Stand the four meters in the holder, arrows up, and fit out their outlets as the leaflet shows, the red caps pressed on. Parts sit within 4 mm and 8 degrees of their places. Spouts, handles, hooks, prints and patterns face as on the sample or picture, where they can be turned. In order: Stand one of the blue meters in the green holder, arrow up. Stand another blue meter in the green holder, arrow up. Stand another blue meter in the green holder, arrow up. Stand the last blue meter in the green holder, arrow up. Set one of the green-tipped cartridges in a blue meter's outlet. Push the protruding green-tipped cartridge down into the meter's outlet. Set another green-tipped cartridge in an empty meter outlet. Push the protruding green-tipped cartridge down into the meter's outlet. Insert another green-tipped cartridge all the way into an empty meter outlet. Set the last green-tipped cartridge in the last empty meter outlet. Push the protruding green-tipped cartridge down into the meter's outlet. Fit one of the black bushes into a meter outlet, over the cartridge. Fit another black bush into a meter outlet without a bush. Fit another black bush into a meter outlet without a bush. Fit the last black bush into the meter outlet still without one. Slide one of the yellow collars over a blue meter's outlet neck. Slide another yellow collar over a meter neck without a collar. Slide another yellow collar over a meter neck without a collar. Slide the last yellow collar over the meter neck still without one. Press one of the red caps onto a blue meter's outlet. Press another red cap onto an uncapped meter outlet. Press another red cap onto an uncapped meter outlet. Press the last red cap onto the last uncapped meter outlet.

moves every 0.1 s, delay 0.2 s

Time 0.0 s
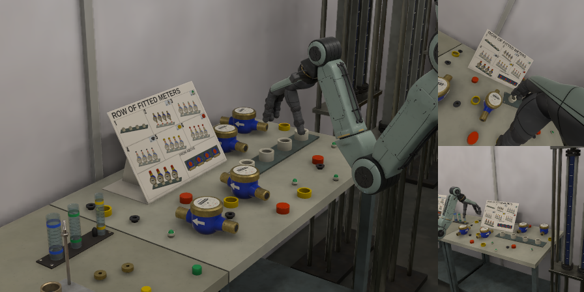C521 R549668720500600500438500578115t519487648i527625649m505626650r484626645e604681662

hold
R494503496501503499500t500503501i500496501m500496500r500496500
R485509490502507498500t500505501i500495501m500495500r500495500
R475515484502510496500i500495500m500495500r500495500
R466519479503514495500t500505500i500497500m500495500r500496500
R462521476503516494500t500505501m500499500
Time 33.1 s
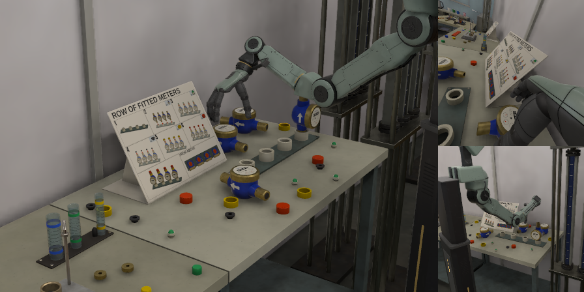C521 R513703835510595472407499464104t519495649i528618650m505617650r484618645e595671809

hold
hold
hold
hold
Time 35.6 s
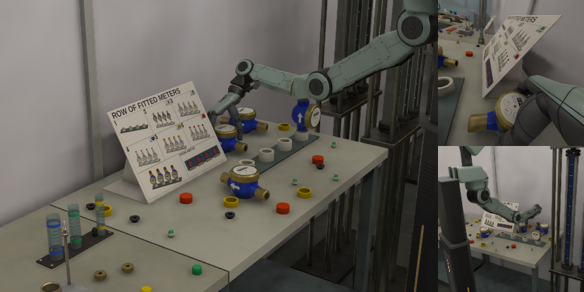C521 R509724836512594468406500465086t520502649i528608650m505606650r484607645e591666811

Rt501531499i499483500m500492499r500497500
Rt502541496i499479499m500488498r500494500
Rt502536496r500492500
Ri500481499m500488498
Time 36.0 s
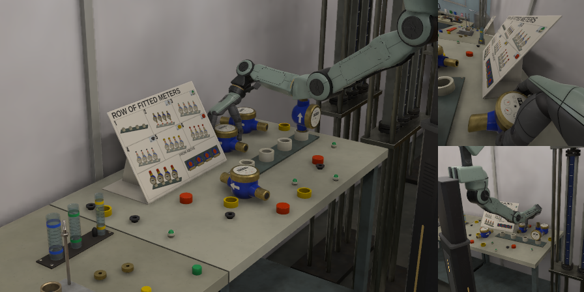C521 R509724836512594468406500465077t520508649i527603650m505605650r484606645e592666811

Rr500492500
R498500498t501534496
hold
hold
hold
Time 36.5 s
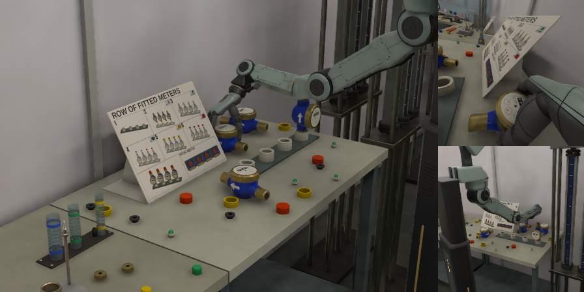C521 R509724836512594468406500465075t520509649i527602650m505604650r484604645e592666811

R500491499503500503500
R502483498505500506500
R507476498507499508500
R513475498508499509500
R519474497507499510500
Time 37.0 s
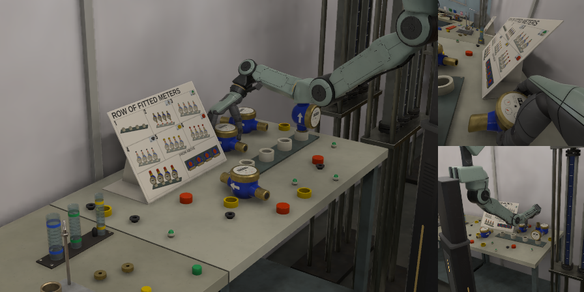C521 R509722835508596471406497465075t520509649i527602650m504604650r484604645e595672808

R523477497507499510500
R526482497508499510500
R530485495509499511500
R534483494510499513500
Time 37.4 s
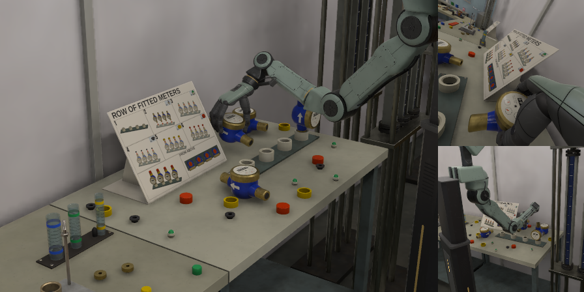C521 R516713835493598483408487463075t520509649i527602650m504604650r484604645e605683801

R537482494510499514500
R537482494511499514500
R536483495511499514500
R534485496511498514500t499534496m501489499
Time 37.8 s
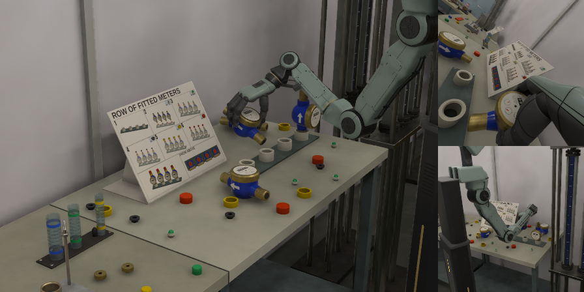C521 R530708833474597498412475460075t520509649i527602650m505604650r484603645e620695791

R532486496512498515500
R529487497512499515500
R527489498511499514500
R524491499511499514500
